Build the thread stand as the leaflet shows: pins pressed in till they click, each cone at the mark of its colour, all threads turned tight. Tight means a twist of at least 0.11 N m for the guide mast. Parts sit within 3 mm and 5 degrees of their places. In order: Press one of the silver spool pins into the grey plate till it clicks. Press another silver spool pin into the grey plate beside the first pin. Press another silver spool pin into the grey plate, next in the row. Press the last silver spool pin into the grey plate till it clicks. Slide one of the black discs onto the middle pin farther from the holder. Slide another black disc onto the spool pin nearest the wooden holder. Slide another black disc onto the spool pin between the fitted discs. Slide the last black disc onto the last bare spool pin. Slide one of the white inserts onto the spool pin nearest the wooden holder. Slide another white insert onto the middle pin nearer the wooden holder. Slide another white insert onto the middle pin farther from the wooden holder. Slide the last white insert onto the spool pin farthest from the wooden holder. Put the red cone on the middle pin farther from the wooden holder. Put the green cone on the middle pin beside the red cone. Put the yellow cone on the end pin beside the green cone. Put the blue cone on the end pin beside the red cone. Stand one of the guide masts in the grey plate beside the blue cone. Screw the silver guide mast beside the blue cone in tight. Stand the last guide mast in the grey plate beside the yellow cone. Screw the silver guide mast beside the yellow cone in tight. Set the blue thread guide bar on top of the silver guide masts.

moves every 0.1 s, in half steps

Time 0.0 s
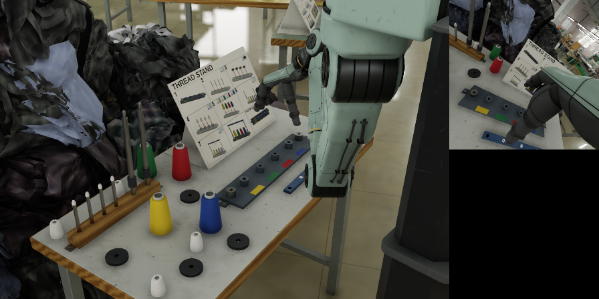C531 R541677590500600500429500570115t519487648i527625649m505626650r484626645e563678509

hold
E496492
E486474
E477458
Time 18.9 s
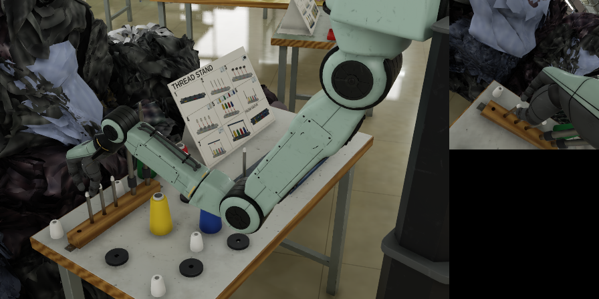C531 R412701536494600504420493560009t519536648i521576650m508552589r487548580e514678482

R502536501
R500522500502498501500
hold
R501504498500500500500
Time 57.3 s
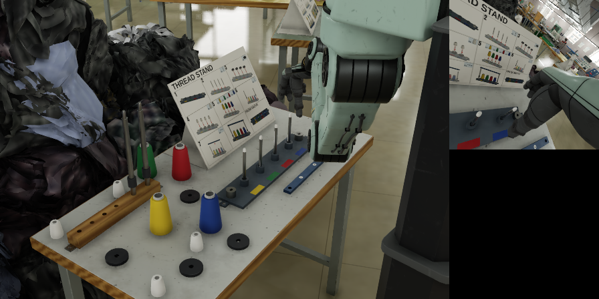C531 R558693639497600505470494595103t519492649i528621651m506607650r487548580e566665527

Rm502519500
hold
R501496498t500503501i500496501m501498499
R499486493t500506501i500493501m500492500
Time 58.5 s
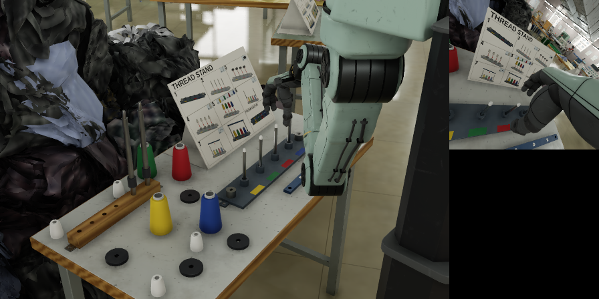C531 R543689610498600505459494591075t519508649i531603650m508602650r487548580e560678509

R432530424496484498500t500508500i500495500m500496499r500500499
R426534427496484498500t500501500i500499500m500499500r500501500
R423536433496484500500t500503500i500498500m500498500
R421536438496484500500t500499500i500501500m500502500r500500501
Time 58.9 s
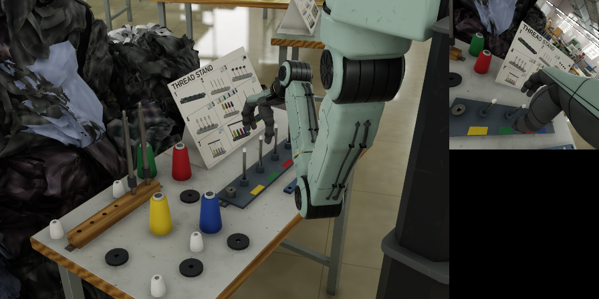C531 R527696594499600503448496585069t519512649i531600650m508600650r487549580e556684496

R419538442497484501500t500499500
R417542447498486499500
R414544453498486499500
R414544457497486501500
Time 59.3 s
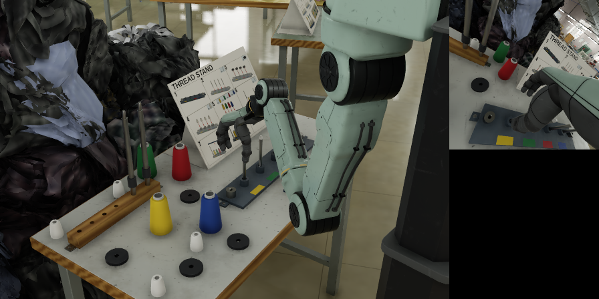C531 R508705582500600502439498579071t519511649i531601650m508601649r487548580e552687487

R413546463497486501500
R411548469498488499500
R411548473500488500500
R416548480499490502500
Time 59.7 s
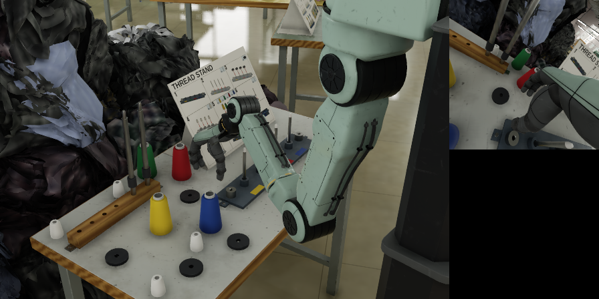C531 R489716575501600500431500573071t519511649i531601650m508601649r487548580e548688484

R425546485499492502500
R446538492
R470528499501498503500
R488514501501498503500
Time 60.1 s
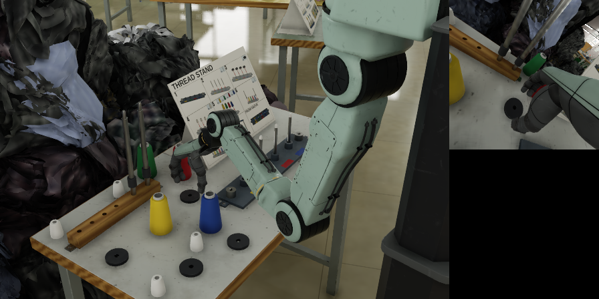C531 R477724573500600500428500570071t519511649i531601650m508601649r487548580e544687484

R498504499
R500500500
hold
hold
hold
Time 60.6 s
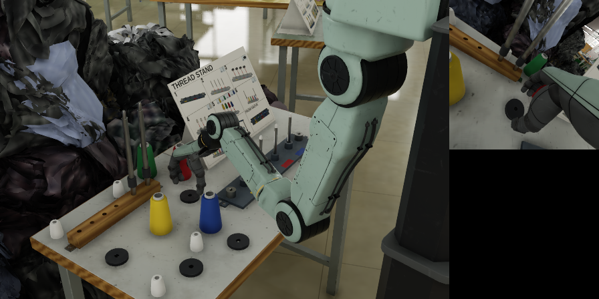C531 R476725573500600500428500569071t519511649i531601650m508601649r487548580e545687484

R500512500
R500526500
R501534498
R502534501
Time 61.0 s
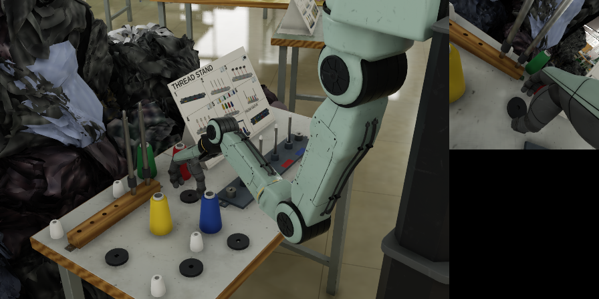C531 R476729573500600500428500569071t519511649i531601650m508601649r487548580e545687483

R502528501
R500518500
hold
R501504498
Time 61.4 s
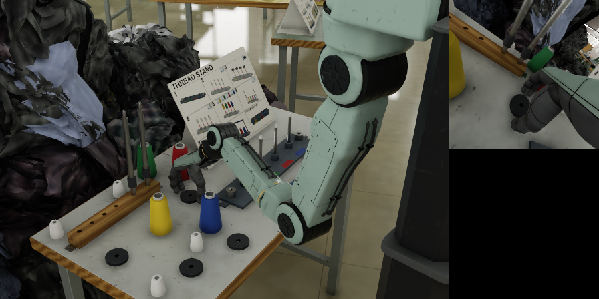C531 R476733573500600500428500570071t519511649i531601650m508601649r487548580e545688483

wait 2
Rt500504500i500497500m500497500
Rt500505500i500495500m500495500
hold
Rt500505500i500495500m500496500
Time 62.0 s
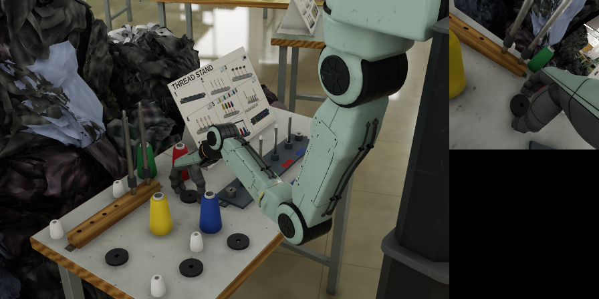C531 R476733573500600500428500570065t519513649i531597650m508597649r487548580e545688483

Rt500505500i500495500m500496500
Ri500495500m500496500
R500506500t500505500i500495500m500496500
Ri500495500m500496500
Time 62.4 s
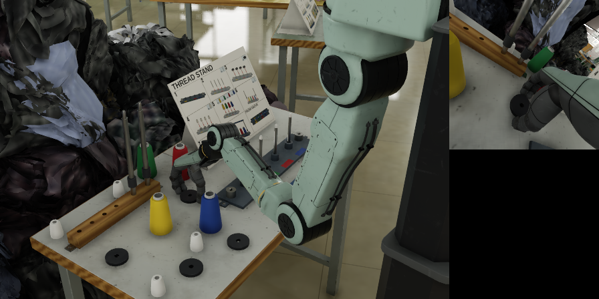C531 R476733573500600500428500570059t519514649i531593650m508592649r487548580e545688483

Rt500505500i500495500m500496500
Rt501505500i500495500m500496500
Rt501506500i500495500m500496501
Ri500494500m500496501
Rt500501500i500494500m500501500
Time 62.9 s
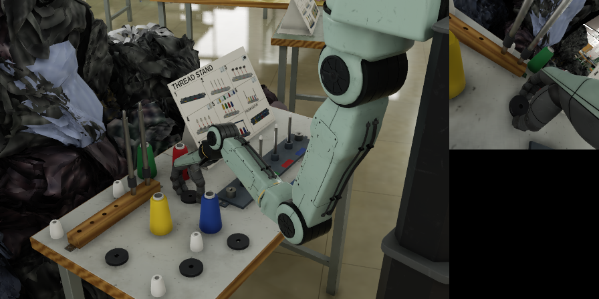C531 R476733573499600500428500570053t519516649i531588650m508587650r487548580e545688483

Rt500505499i500499499m500499499r500500499
R501506498t500508499i500498499m500498499r500500496
hold
R500496500t501508500i499497500m500497500r500500496
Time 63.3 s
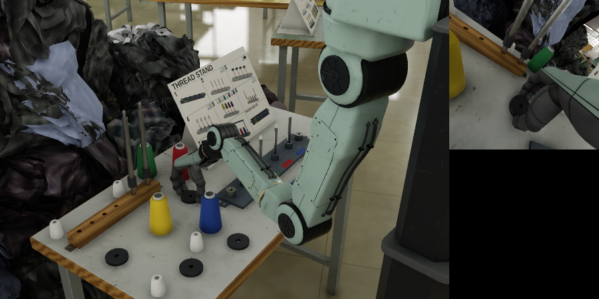C531 R476733573500600500428500570052t519516648i531588650m508587650r487548577e545688483

R500482500r500500497
R502456501i499496500m500496499r500500497
R507430503500502500500r500500497
R517414510500504500500
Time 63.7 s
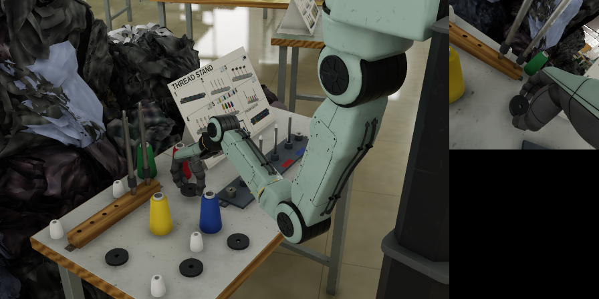C531 R477724573499600500429499570052t519517649i530588650m508587650r487548573e545687484

R530408521498506499500i500496499r500501498
R543412531498506499500
R557420538498506499500
R567432545498506499500t500507499r500501499
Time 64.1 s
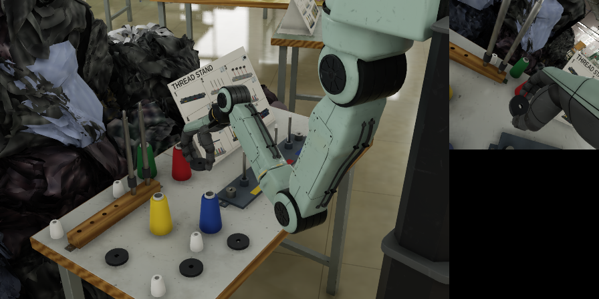C531 R486706579499600500432499573052t519517649i531588650m508587650r487549571e544685491

R574444550498508499500
R578454555501508498500
R582460556501508498500
R584468557498508499500
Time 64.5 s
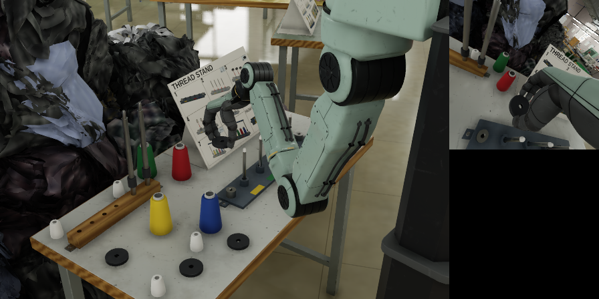C531 R501696589500600500435499576052t519517649i531588650m508587650r487550570e547682500

R585474560500508500500
R585482560501508498500
R583486559501508498500
R585490560500506500500
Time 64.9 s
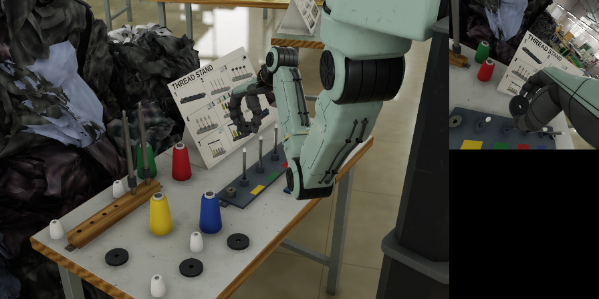C531 R522691604500600500441500580052t519517649i531588650m508587650r487550570e553677510

R584496562500506500500
R580504560501506498500
R574514555501506498500
R557520543
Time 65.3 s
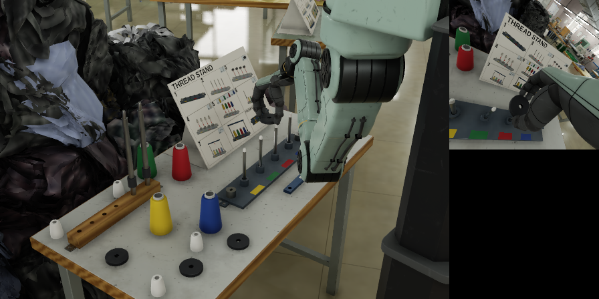C531 R539692617500600499444501583052t519517649i531588650m508587650r487550570e560672518

R535524525
R515520511503502499500
hold
hold
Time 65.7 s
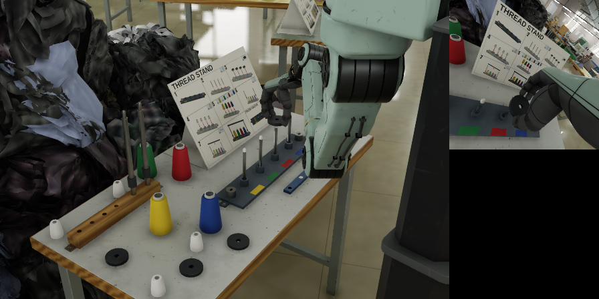C531 R544695621500600500445500583052t519517649i531588650m508587650r487550570e562671519

R498500499
hold
R500504500502500501500
R499512502504500502500
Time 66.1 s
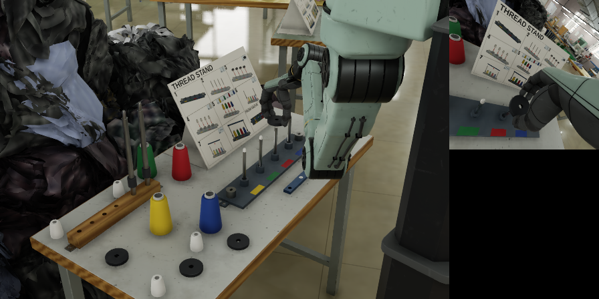C531 R544696621500600501445499584052t519517649i531588650m508587650r487550570e562672519

R499522502504500502500
R500528500
R500540500
R500556500
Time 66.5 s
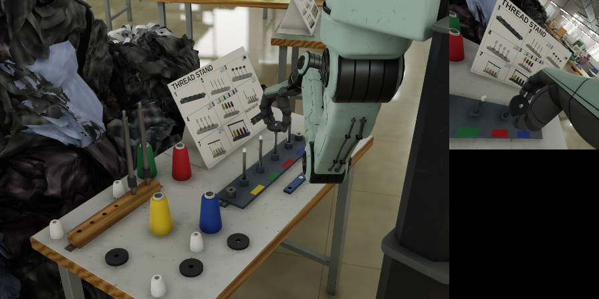C531 R544702621499600502445498584052t519517649i531588650m508587650r487550570e562673517

R500570500
R501578498
R501572498
R500558500
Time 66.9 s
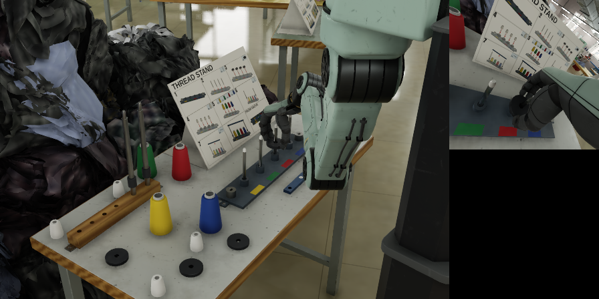C531 R544716621499600502445498583052t519517648i531588650m508587650r487550570e562676513

R500540500
R499524497
R499512497
R500504500
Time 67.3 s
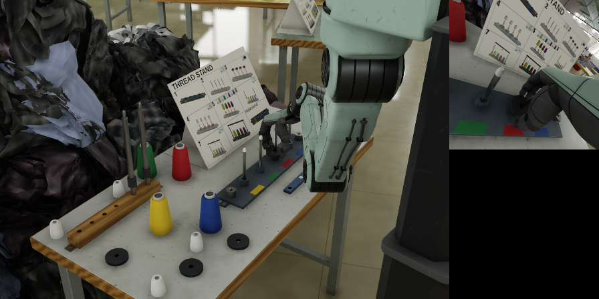C531 R544724621499600502445498583052t519517648i531588650m508587650r487550570e562676512

hold
hold
R500498500t500505500i500498500m500497500
R500496500t500502500i500499500m500499500
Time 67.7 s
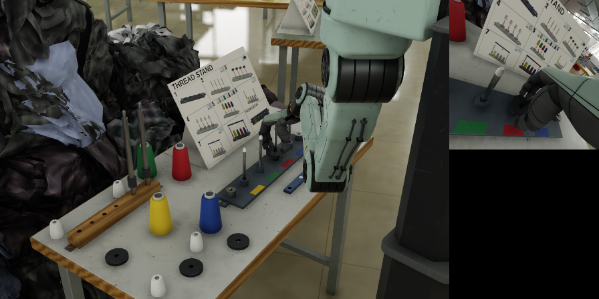C531 R544724621499600502445498583052t519517649i531588650m508587650r487550570e562676512

R500494500t500499500i500501500m500501500
R500490500
R500478500t500499500i500501500m500501500
R498464499t500499500i500501500m500501500
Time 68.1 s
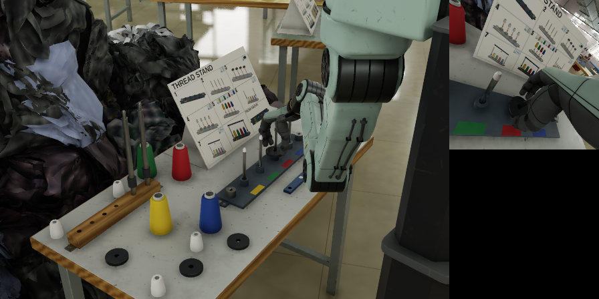C531 R544721621499600502445498583055t519515649i531589650m508589650r487550570e562676512

R495438496t500497500i500505500m500505500r500499502
R488416488500498500500t500495500i500509500m500510500r500499505
R472412471500496500500t501493500i500510500m500511500r500499506
R453422454498494499500t501496500r500499506
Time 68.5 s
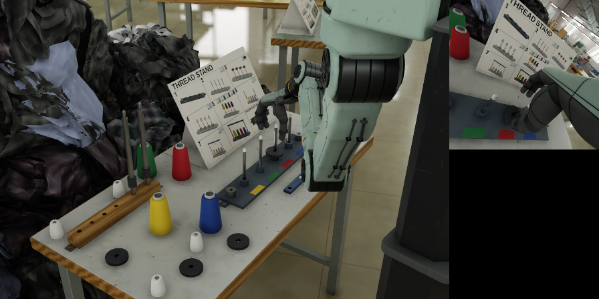C531 R540704617499600503444497583071t519510649i531599650m508599650r487549576e561676513

R438436440498494499500t500499500
R428450433498496499500t500502500r500500503
R424464427497494501500
R423472424497492501500
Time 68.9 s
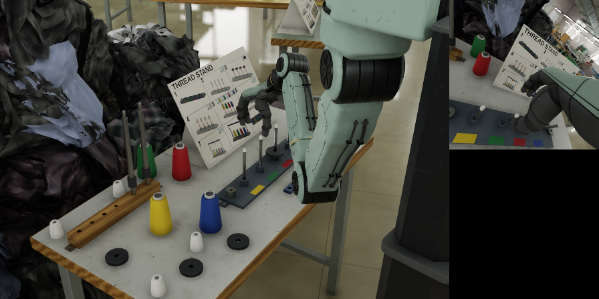C531 R524693602499600503440497580071t519511649i531600650m508601650r487549580e555680506

R421482423497492501500
R420488422497494501500
R420492422497494501500
R420496420496492500500
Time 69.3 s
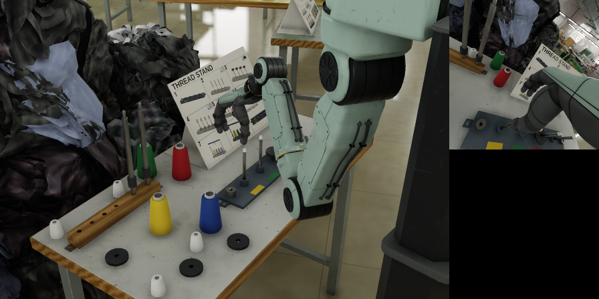C531 R507690585499600502437498577071t519511649i531600650m508601650r487549580e550683497

R420500420498492499500
R422502421498492499500
R422506421497490501500
R421508423497490501500
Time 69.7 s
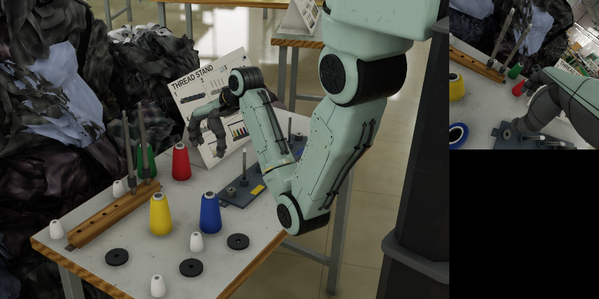C531 R490691567500600502432499573071t519511649i531600650m508601650r487549580e545686488

R423512424497492501500
R424514422499492502500
R424516422499492502500
R424520422498492499500
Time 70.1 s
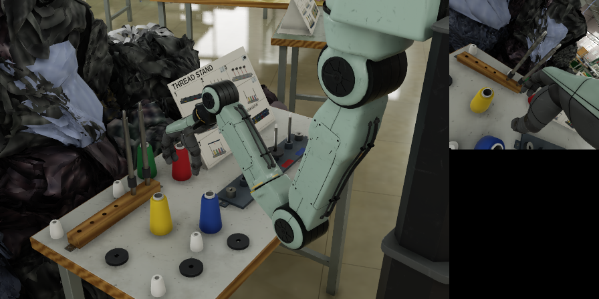C531 R473695550500600501428499569071t519511649i531600650m508601650r487549580e543688480

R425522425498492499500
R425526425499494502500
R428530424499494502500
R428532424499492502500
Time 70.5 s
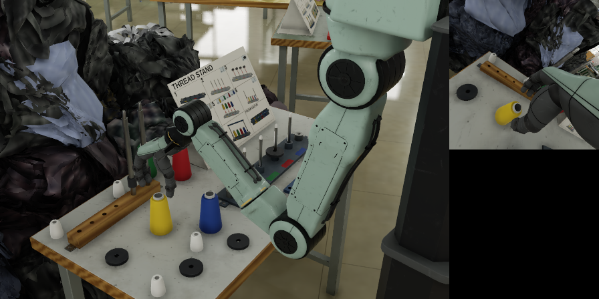C531 R456701533500600501424500565071t519511649i531600650m508601650r487549580e541689474

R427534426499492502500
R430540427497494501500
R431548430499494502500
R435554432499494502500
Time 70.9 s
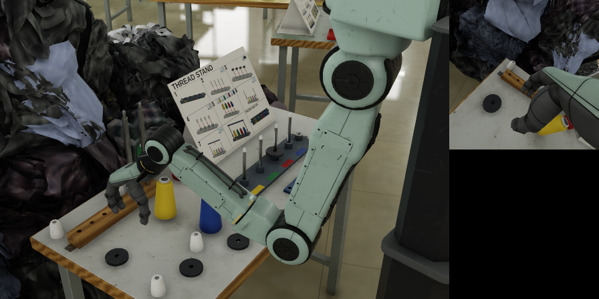C531 R441710517501600501421500561071t519511649i531601650m508601650r487549580e538689469

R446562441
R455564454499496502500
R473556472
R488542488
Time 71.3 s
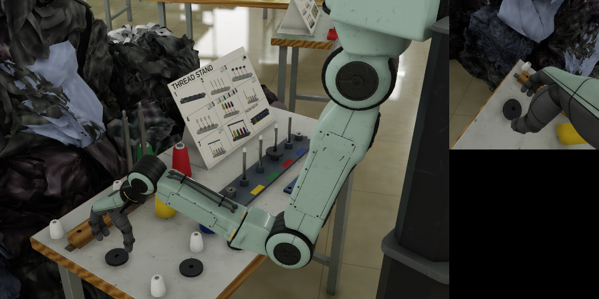C531 R432723508501600500420501560071t519511649i531601650m508601650r487549580e537689467

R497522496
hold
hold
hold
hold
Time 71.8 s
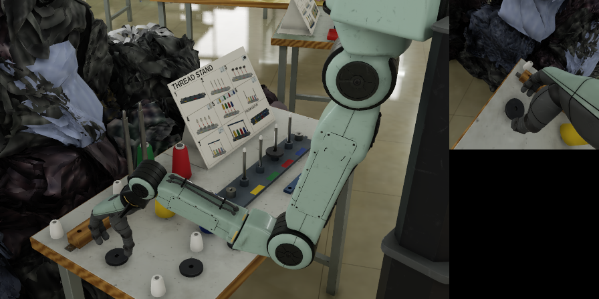C531 R432725508500600500420500560071t519511649i531601650m508601650r487549580e538689466

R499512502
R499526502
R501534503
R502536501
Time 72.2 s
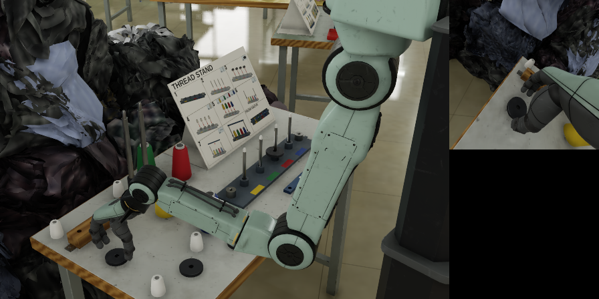C531 R432729509500600500420500560071t519511649i531601650m508601650r487549580e538689466

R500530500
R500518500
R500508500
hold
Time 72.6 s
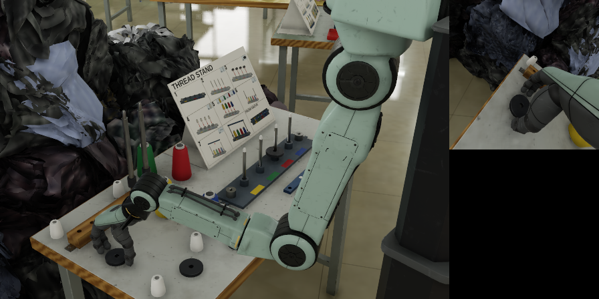C531 R432733509500600500420499560071t519511649i531600650m508600650r487549580e539689466

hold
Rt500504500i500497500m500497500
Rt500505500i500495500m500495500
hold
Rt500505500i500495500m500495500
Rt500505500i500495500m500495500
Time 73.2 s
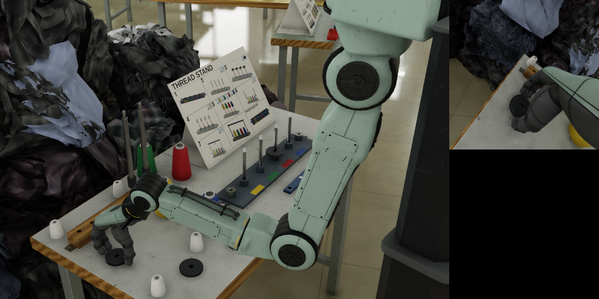C531 R432733509500600500420500560065t519513649i531597650m508595650r487549580e539689466

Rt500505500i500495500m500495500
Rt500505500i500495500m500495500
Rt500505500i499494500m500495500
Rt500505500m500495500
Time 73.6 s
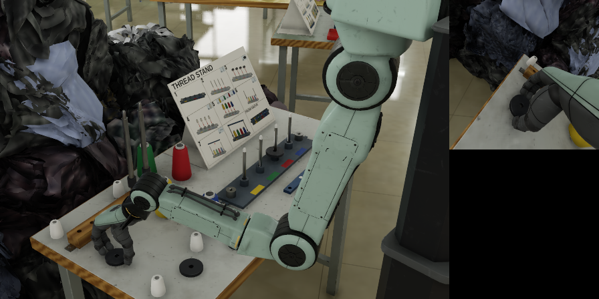C531 R432733509499600500420500560057t519516649i531593650m508589650r487549580e539689466

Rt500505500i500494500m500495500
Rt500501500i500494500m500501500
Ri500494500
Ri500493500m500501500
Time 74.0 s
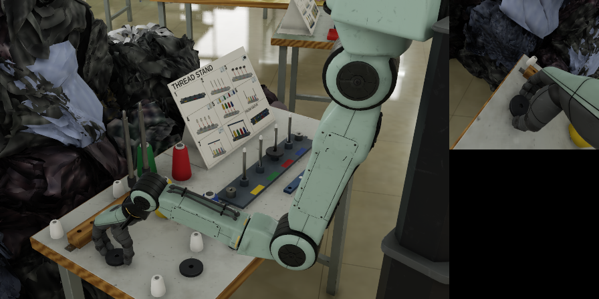C531 R432733509499600500420499560054t519515649i531589651m508588650r487549580e539689466

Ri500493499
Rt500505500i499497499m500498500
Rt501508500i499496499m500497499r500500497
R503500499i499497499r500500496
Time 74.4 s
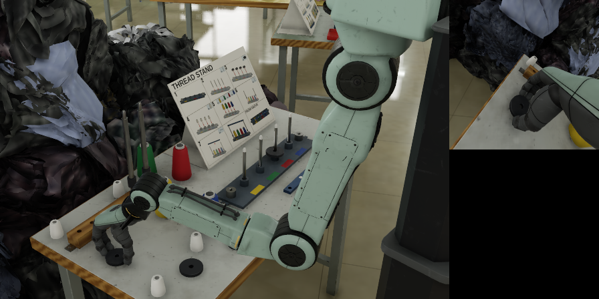C531 R432733509499600500420500560052t519516649i531588650m508587650r487549579e539689466

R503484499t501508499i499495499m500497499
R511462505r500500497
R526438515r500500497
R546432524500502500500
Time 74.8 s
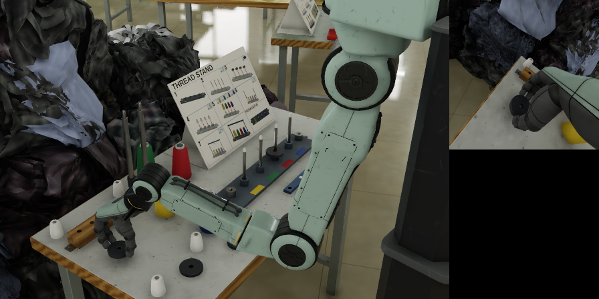C531 R435726510500600500420500560051t519517649i531587650m508587650r487549574e540689466

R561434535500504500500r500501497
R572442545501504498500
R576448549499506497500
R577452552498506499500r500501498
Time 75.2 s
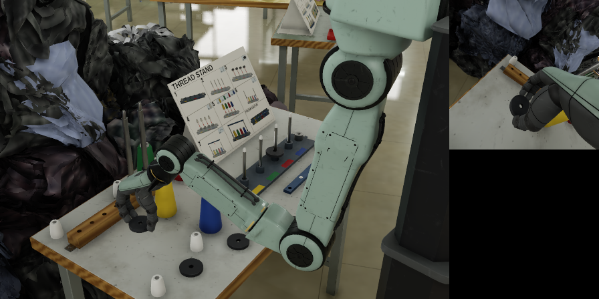C531 R450712519499600500422499562051t519517648i531587650m508587650r487550571e546690466

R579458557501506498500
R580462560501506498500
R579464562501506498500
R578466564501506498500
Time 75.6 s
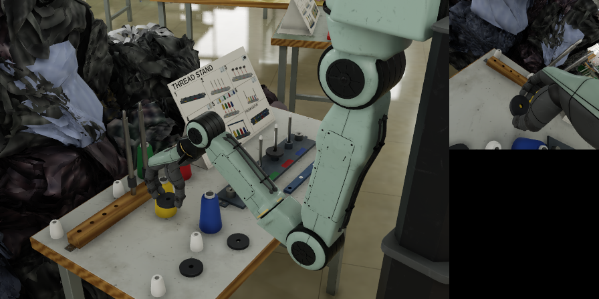C531 R467704532499600500425499566051t519517648i531587650m508587650r487551570e549691467

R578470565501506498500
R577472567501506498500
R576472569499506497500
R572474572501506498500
